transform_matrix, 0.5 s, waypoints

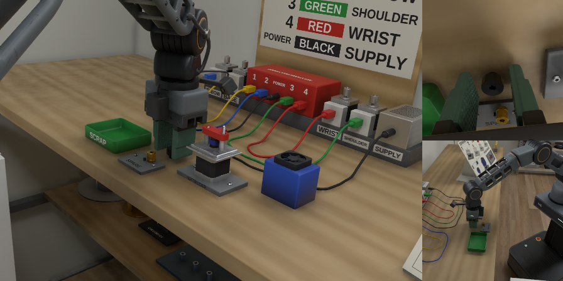R 640 -53 902, 2 1 -100, -57 -82 -2, 34. Camera -60 -227 1193, 92 15 -36, 18 -98 7
matrix: 0.820 -0.572 0.015 0.640 -0.572 -0.820 0.012 -0.053 0.006 -0.018 -1.000 0.902; gripper: 0.034

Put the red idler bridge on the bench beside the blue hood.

matrix: 0.819 -0.566 -0.095 0.628 -0.559 -0.824 0.086 -0.069 -0.127 -0.017 -0.992 0.977; gripper: 0.058
